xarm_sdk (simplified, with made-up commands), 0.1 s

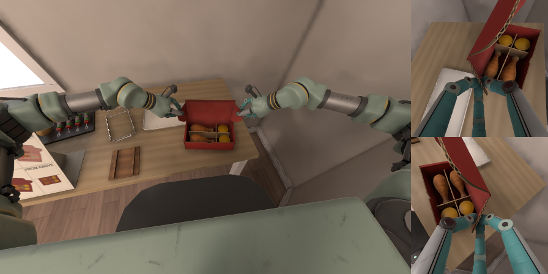R 516 -223 163, 45 48 -75, 56 -81 -18, 0, tips 0 -11 146, 4 4 146, -6 5 146. L 554 45 163, 31 -58 -75, -76 -63 18, 0, tips 0 10 146, 5 -4 145, -6 -5 146. Base. Head -8 56. Camera 95 -10 628, 55 -7 -83, -13 -99 0
right.set_servo_cartesian([516.5, -223.4, 162.6, -166.7, -39.3, 26.2])
right.set_gripper_position(0)
right.move_thumb(0.0, -10.6, 146.0)
right.move_index(4.2, 3.7, 145.7)
right.move_middle(-5.9, 5.2, 146.3)
left.set_servo_cartesian([553.6, 44.7, 163.1, 166.8, -39.8, -41.5])
left.set_gripper_position(1)
left.move_thumb(0.0, 10.1, 146.5)
left.move_index(4.6, -4.3, 145.4)
left.move_middle(-5.8, -5.4, 145.7)
base.move(0.0, 0.0, 0.0)
head.move(-7.5, 55.8)

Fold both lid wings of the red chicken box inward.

right.set_servo_cartesian([510.9, -207.3, 157.4, -159.7, -37.6, 13.9])
right.set_gripper_position(32)
right.move_thumb(0.0, 2.8, 138.5)
right.move_index(-12.7, -7.4, 133.4)
right.move_middle(12.1, -6.6, 133.2)
left.set_servo_cartesian([543.1, 30.5, 157.0, 159.6, -37.6, -28.5])
left.set_gripper_position(31)
left.move_thumb(0.0, -4.6, 138.4)
left.move_index(-12.1, 7.2, 132.8)
left.move_middle(11.1, 6.7, 132.8)
base.move(0.1, 0.0, 0.0)
head.move(-7.4, 55.7)
